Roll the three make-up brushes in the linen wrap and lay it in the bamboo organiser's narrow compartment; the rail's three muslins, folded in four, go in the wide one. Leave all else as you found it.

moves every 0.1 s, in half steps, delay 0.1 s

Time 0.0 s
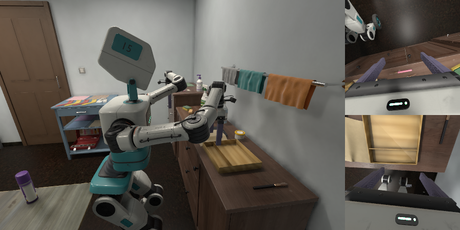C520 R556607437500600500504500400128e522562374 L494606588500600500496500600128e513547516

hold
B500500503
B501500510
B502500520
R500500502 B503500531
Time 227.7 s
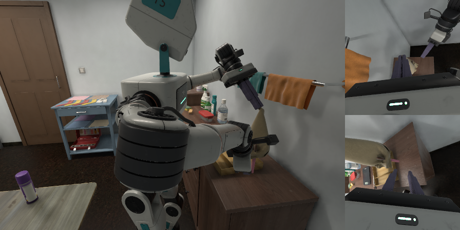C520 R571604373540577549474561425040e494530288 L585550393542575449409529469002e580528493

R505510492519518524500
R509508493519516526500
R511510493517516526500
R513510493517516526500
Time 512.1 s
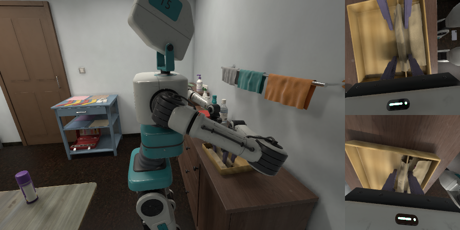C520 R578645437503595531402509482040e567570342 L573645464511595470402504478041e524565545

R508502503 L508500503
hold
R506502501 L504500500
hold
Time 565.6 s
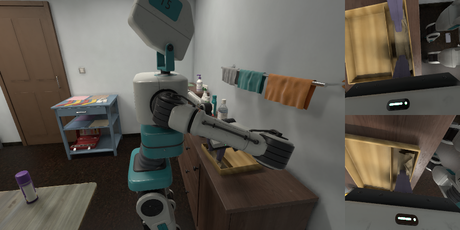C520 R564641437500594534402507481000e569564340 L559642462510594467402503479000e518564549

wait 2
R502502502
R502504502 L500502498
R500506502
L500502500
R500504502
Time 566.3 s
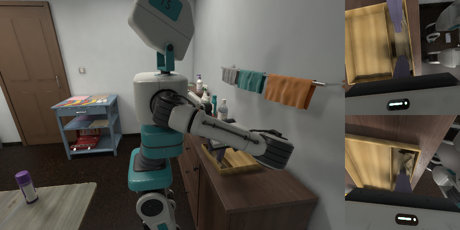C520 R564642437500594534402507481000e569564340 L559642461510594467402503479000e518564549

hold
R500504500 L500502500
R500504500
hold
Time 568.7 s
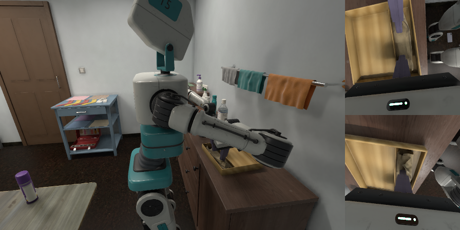C520 R569642438500594534402507481000e569564342 L565642463510594467402503479000e520564548

hold
hold
R506496501500500504500 L502496498499500506500
R510486499501500506512 L502486498499502510512
R515478496500500504500 L508478497499502508500
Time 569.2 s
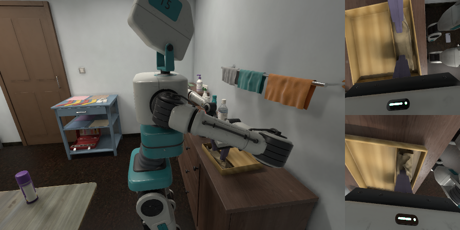C520 R571641438498594534402504481000e569563341 L565641463506594466402499479000e521563547

R515476492498500502536 L514476498502502504536
R523482491 L523482496504500500500
R531488489498500500540 L531488495504500498540
R533494490496500500533 L532494498504500500525
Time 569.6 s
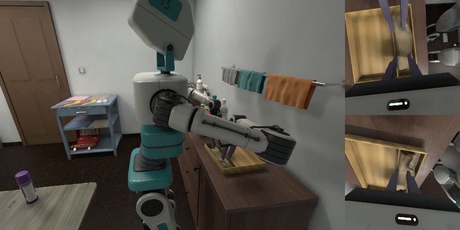C520 R576637436497594533402503481046e570560340 L570637462504595468402498480054e525562545

R531500491 L528500499
R521504496498500500500 L520504502
R508506499 L508506501
R502510500 L502514500
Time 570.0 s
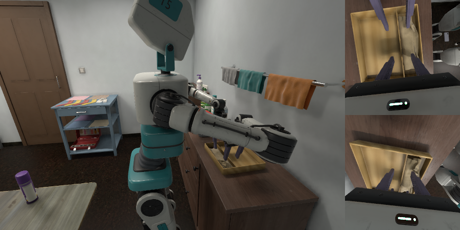C520 R580637435497595531402503481060e570560341 L574637462504595469402498480060e528562543

R502516500 L502522500
R498518500 L498522500
R494514499 L494516499
R488506499 L488508499
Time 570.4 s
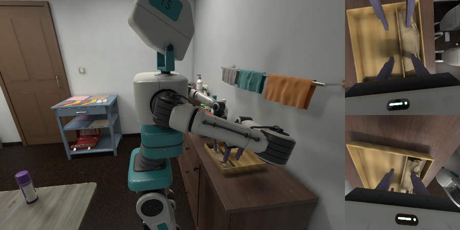C520 R580641435497595531402503481060e570561341 L574642462504595469402498480060e528564542

R484502496 L484502496
R484500496 L482500496
R482500496 L484500496
R482502496 L482500496
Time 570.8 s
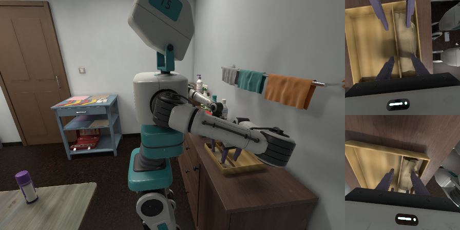C520 R576641434497595531402503481060e569562340 L570642461504595469402498480060e526564543

R482502496 L482502496
R484502496 L482504496
R486506498 L484506498
R492514499 L486508498
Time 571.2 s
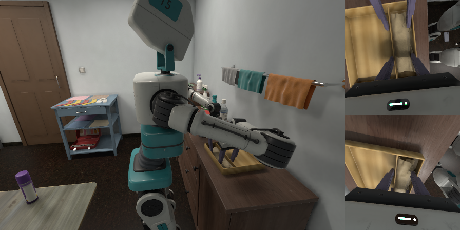C520 R573642433497595531402503481060e569562339 L567642460505595469402498480061e525564544

R496518500 L494512499
R498516500 L498512500
R500510500 L498510500
R502506500 L500508500
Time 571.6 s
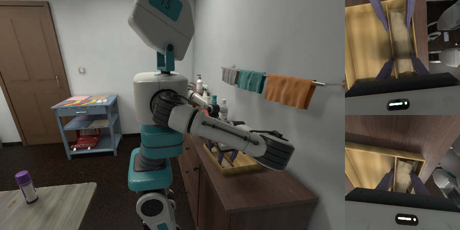C520 R572645433497595531402503481060e568564339 L566645460504595469402498480061e525565544

R504504500 L502504500
L502502498
hold
hold
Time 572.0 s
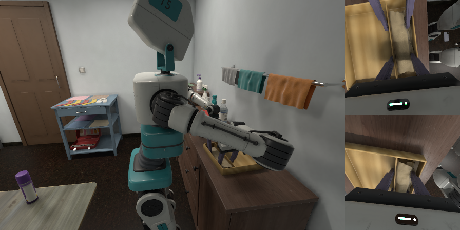C520 R573645433497595531402503481060e568564340 L566645460504595469402498480060e525566544

hold
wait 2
R500502500500500500497 L502500500500500500497
R500500500500500500496
L504500502
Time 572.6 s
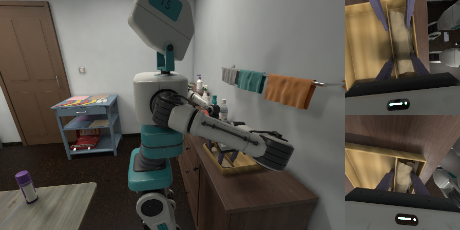C520 R573645433496595531402503481060e568564340 L566645460504595469402498480060e525566544

R502500500 L506500503
R504502500500500498497 L506500501500500500497
L504500500
R502500500500500500497 L504500500500500500497
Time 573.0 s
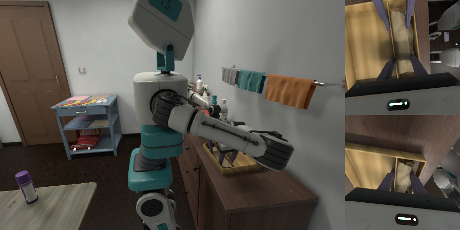C520 R573645433497595531402503481054e568564340 L567645460504595469402498480054e525566544

R502500500
L502500500500500500497
hold
L500500502500500500497
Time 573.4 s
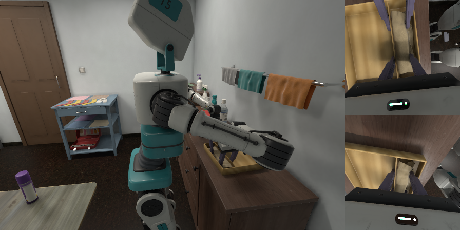C520 R573645433497595531402503481051e568564340 L568645460504595469402497480050e526566543

R502502500
hold
L500500500
hold
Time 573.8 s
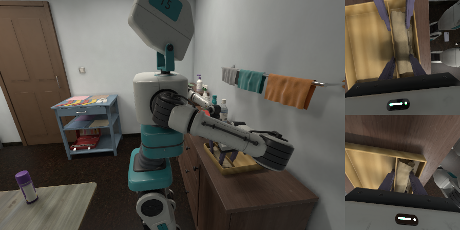C520 R573645433497595531402503481051e568564340 L568645460504595469402498480049e525566543

hold
hold
hold
hold
